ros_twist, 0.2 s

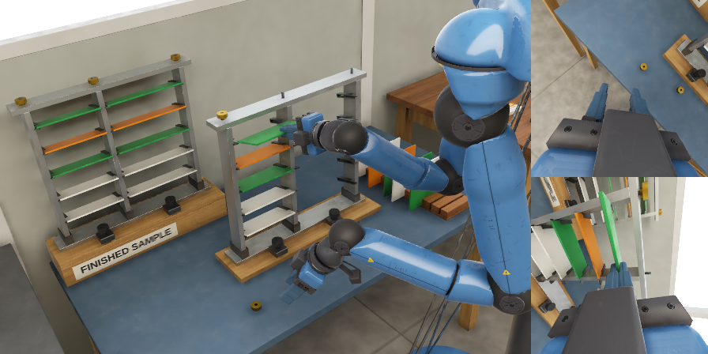R 537 -75 440, 88 -41 -25, 22 -13 97, 4. L 413 232 205, 59 3 -81, 12 -99 6, 42. Base. Camera 19 1063 1074, 39 -76 -52, -90 -42 -7

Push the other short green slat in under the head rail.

right_twist: {linear: {x: 0.025, y: -0.016, z: -0.011}, angular: {x: 0.00, y: 0.00, z: 0.00}}
right_gripper: {position: 0.000}
left_twist: {linear: {x: 0.000, y: 0.000, z: 0.000}, angular: {x: 0.00, y: 0.00, z: 0.00}}
left_gripper: {position: 0.042}
cmd_vel: {linear: {x: 0.000, y: 0.000}, angular: {z: 0.00}}
